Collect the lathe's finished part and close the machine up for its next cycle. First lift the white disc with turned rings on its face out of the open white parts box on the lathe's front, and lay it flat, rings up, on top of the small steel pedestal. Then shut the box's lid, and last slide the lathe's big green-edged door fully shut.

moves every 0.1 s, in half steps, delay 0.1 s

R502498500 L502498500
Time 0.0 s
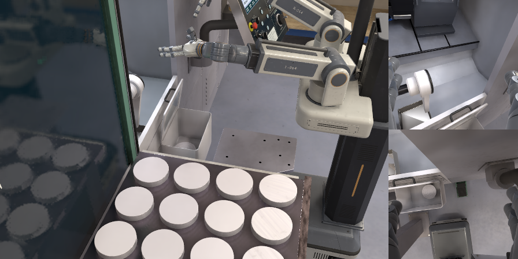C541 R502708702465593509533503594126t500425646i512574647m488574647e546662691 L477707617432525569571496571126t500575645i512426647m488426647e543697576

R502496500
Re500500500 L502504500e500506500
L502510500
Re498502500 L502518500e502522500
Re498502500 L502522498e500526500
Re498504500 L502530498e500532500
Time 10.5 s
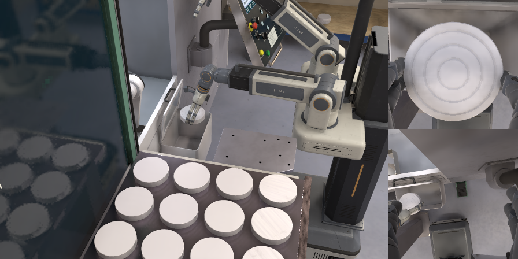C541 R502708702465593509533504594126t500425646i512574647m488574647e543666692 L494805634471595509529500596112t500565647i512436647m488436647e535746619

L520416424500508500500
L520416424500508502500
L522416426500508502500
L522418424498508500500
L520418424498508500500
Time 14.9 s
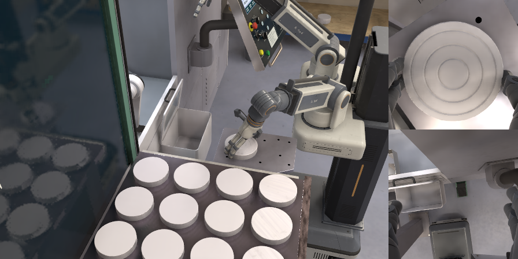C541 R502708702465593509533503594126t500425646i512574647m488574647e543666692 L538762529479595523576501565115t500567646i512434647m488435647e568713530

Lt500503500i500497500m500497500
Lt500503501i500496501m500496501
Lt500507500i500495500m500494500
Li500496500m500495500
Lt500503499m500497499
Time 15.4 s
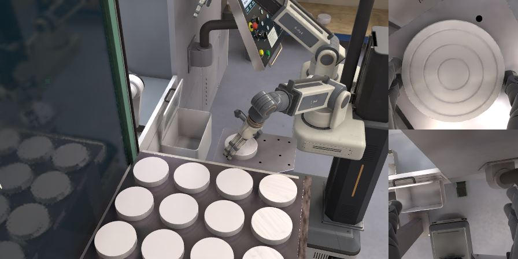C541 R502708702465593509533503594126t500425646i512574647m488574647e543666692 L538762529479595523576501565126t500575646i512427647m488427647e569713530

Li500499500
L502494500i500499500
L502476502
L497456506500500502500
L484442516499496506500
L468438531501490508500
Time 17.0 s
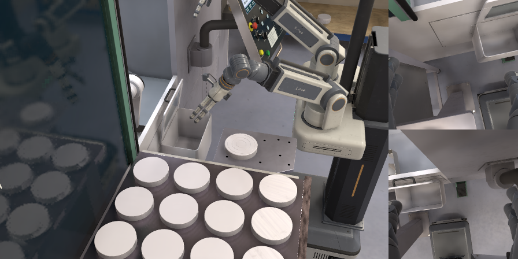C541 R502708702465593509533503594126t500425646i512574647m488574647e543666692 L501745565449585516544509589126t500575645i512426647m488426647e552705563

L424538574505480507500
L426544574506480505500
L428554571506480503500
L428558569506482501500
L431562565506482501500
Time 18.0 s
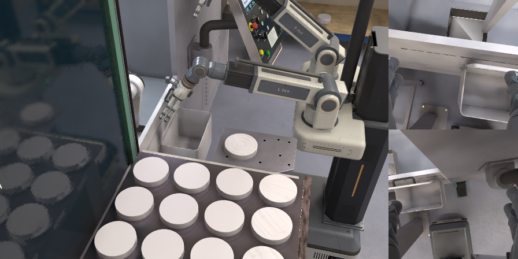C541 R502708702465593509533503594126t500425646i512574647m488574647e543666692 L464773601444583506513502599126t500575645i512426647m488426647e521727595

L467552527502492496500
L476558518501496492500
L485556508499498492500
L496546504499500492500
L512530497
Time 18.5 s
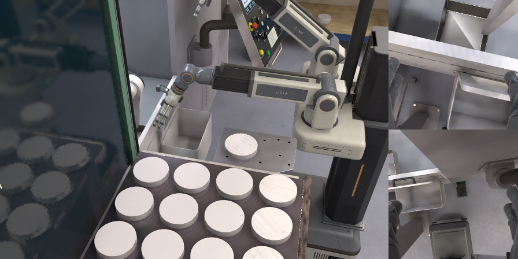C541 R502708702465593509533503594126t500425646i512574647m488574647e543666692 L457787606449586503508501600126t500575645i512426647m488426647e513737600

L531518491
L550510487
L562512485
L572518482
L579526480
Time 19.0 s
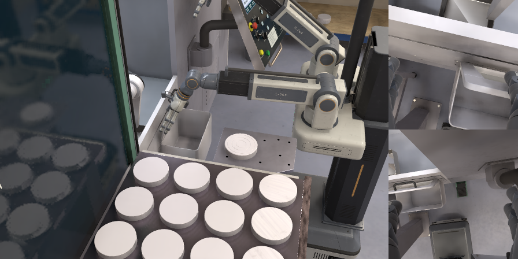C541 R502708702465593509533503594126t500425646i512574647m488574647e543666692 L467793604450587504507500600126t500575645i512426647m488426647e524741597

L579536480
L577544480
L570554482501502494500
L564562485500502486500
L554568488498500482500
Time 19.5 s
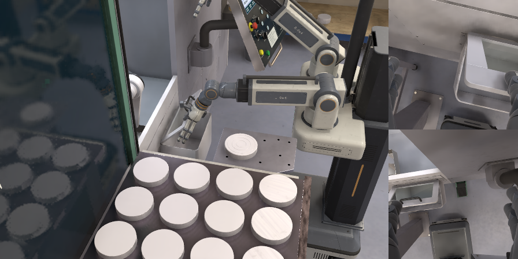C541 R502708702465593509533503594126t500425646i512574647m488574647e543666692 L486804599452588504508500600126t500575645i512426647m488426647e540750593

L545572489498500482500
L535572490498500486500t500501500
L527568493499502490500
L519558496
L512548497500500500500t500499501
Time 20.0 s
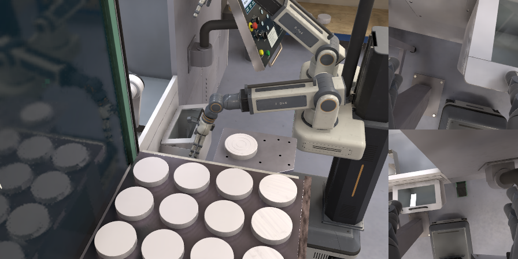C541 R502708702465593509533503594126t500425646i512574647m488574647e543666692 L495823596463593503508500600126t500576645i512426647m488426647e542762591

L508538499
L504526498500500502500
L502512498
Lt500499500
L502502500
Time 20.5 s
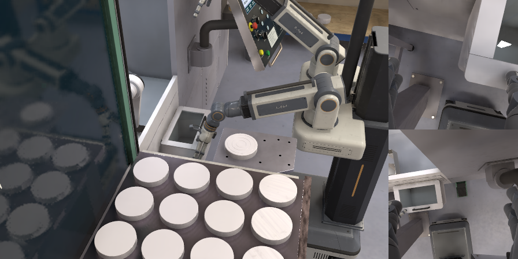C541 R502708702465593509533503594126t500425646i512574647m488574647e543666692 L496830596462592504508499600126t500577645i512426647m488426647e543766591

Lt500498501
L500496500t500497501
L494480499
L488458499498500502500t500497501
L480436496500498502500t500499500
L477420489504496502500t500501499
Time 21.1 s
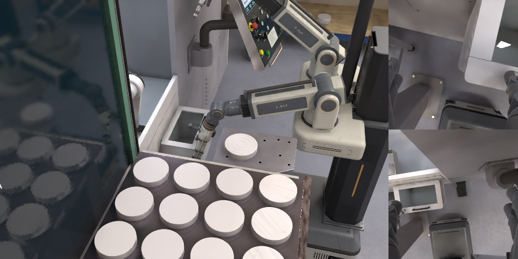C541 R502708702465593509533503594126t500425646i512574647m488574647e543666692 L495825596462592503508500600126t500574646i512426647m488426647e542761591

L474408477511492505500
L475402467517488508500
L476400459521484510500t500501500
L477400455525480513500
L479402453525480513500
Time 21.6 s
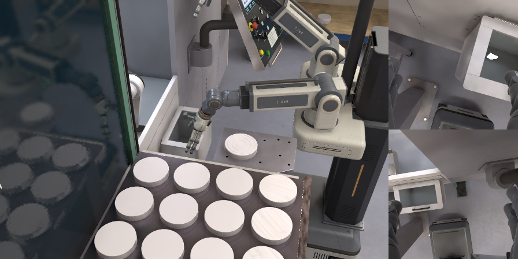C541 R502708702465593509533503594126t500425646i512574647m488574647e543666692 L488801589456589511498487599126t500575645i512426647m488426647e540744580

L479402453525480511500
L477402453525480511500
L477402453525480513500
L477404451525480513500
L477404451525480511500
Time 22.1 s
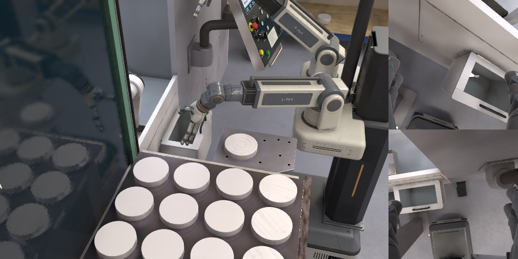C541 R502708702465593509533503594126t500425646i512574647m488574647e543666692 L482776577444580521483464592126t500575645i512426647m488426647e540729566

L476406447527480509500
L472410443527478509500
L468416438527478507500
L467418434528478505500
L463424430528478503500
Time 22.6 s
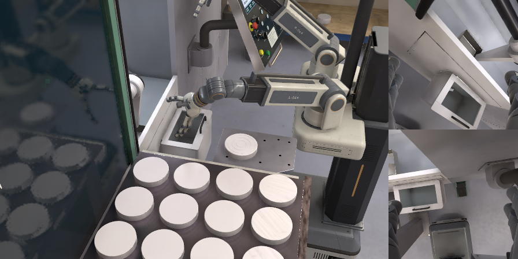C541 R502708702465593509533503594126t500425646i512574647m488574647e543666692 L474754563435570528470442576126t500575645i512426647m488426647e536716551

L462430425528478501500
L458438421526478497500
L457444415527478495500
L455452413527478493500
L455460413527480493500
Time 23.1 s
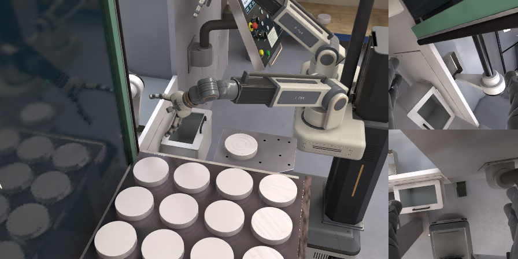C541 R502708702465593509533503594126t500425646i512574647m488574647e543666692 L462737542431565531455427552126t500575645i512426647m488426647e525704531

L458470421525482493500
L463478430521484492500
L472484443517488492500
L478490457513492493500
L488494477506494497500
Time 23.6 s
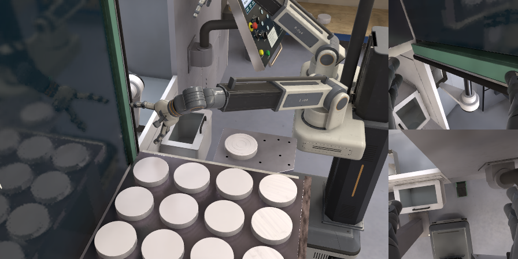C541 R502708702465593509533503594126t500425646i512574647m488574647e543666692 L452732524432564534444423531126t500575645i512426647m488426647e514700514

hold
L502496500
hold
L500496502
L491496509
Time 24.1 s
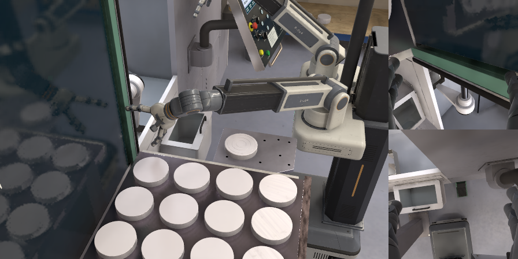C541 R502708702465593509533503594126t500425646i512574647m488574647e543666692 L451731522431564534442423529126t500575645i512426647m488426647e514699513

L480496516
L474496519
L474496519
L483498524
L493498527
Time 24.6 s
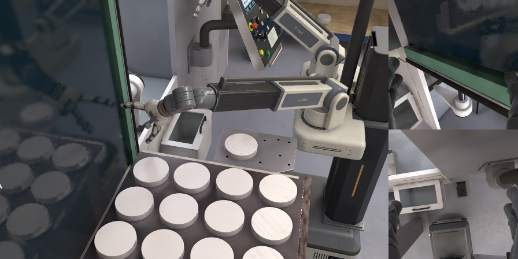C541 R502708702465593509533503594126t500425646i512574647m488574647e543666692 L445731527432564534442424529126t500575645i512426647m488426647e508699517

L503496530
L507496531500502500500
L510496537
L512496554500506500500
L512494576498512502500
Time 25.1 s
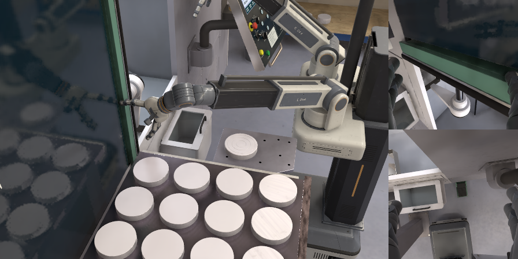C541 R502708701465593509533503594126t500425646i512574647m488574647e543666692 L446732532431564533441423525126t500576645i512426647m488426647e510699523

R505498507 L510494594494516503500
R505498509 L510494612492520503500t500499500
L511496622490522501500
R501500508 L514498630490524501500
L518500635490524499500t500503499
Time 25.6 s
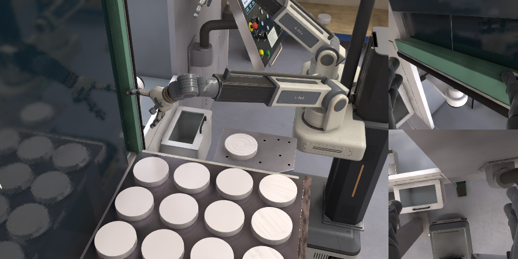C541 R502708701465593509533503594126t500425646i512574647m488574647e544666692 L449731551431562537443422526126t500572646i512426647m488426647e513700537

R500500502 L523500637490522499500t500504499
R500500502 L525500640488522499500t500505499
L525500642490522499500t500506498
L525498642490524499500
L527498642490524499500t500506497
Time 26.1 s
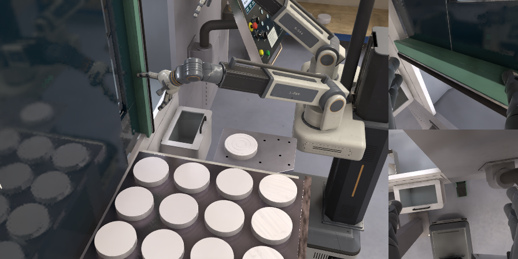C541 R502708701465593509533503594126t500425646i512574647m488574647e543666692 L456731579435562543445422530126t500573647i512426647m488426647e518701558

L527498642490522499500t500507497
L527498642490522499500
L527496642490522499500t500507497
L529496642490522499500t500508497
L529496642490522499500
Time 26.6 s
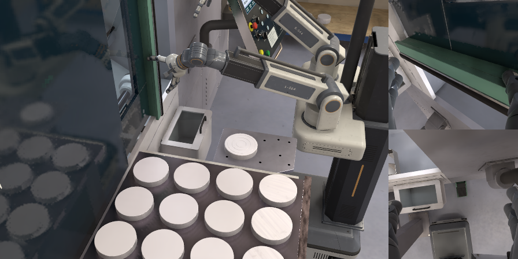C541 R502708701465593509533503594126t500425646i512574647m488574647e543666692 L462731608439563548448423536126t500572647i512426647m488426647e523701580

L529496640490522499500t500509496
L529496640490522499500
L529496640490520499500t500510495
L529496638490520499500t500511495
L528496632490520499500
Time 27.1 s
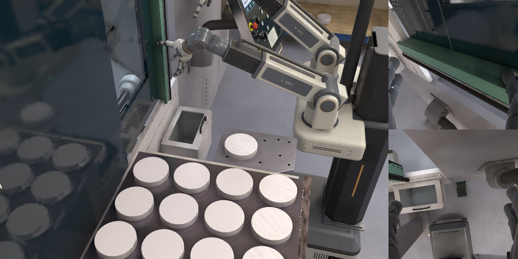C541 R502708701465593509533503594126t500425646i512574647m488574647e543666692 L469731636444565552450424541126t500573646i512426647m488426647e526701601

L527498624490520499500t500511495
L524496613492518499500t500512495
L521496601492516499500t500511495
L519496589492514499500t500511495
L518496578494514501500t500510495
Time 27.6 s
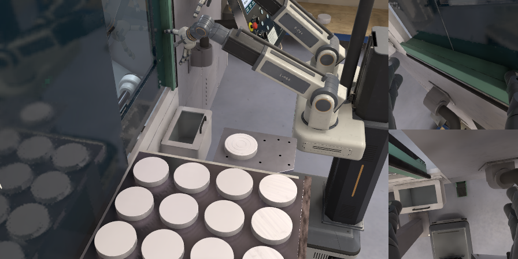C541 R502708701465593509533503594126t500425646i512574647m488574647e543666692 L475731659449567554452426547126t500576645i512426647m488426647e527699618

L517496568494512501500t500509495
R502498504 L516496558
L513494550496508500500
R504498504 L510494539496508502500
L509496531496510502500t500508496
